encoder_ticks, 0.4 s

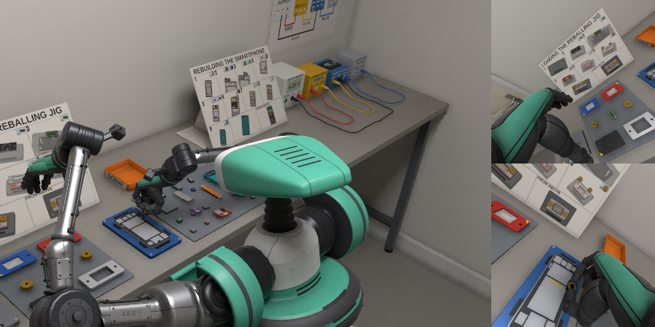R joints 106 37 -84 111 64 -82 77, 536 -31 48, -9 11 -99, 100 1 -9, 6, tips 18 31 107, 18 60 108, 6 44 64, -10 42 57, -22 41 52. L joints 144 74 -83 112 94 -98 38, 457 301 281, 0 0 -100, -100 0 0, 96, tips 15 12 123, 21 -106 124, 4 -106 125, -13 -107 122, -28 -104 102. Torso joints 149. Base. Camera -490 939 1055, 51 -70 -50, -75 -65 12
3258,2471,1091,3314,2781,1118,2924,6,18,31,107,18,60,108,6,44,64,-10,42,57,-22,41,52,3686,2890,1101,3321,3117,931,2483,96,15,12,123,21,-106,124,4,-106,125,-13,-107,122,-28,-104,102,149,0,0,2048

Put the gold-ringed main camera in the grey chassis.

3236,2354,1087,3127,2788,1181,2885,0,18,35,105,19,56,107,6,45,64,-10,42,57,-21,41,52,3685,2890,1100,3322,3117,932,2484,96,15,12,123,21,-106,124,4,-106,125,-13,-107,122,-28,-104,102,150,0,0,2048
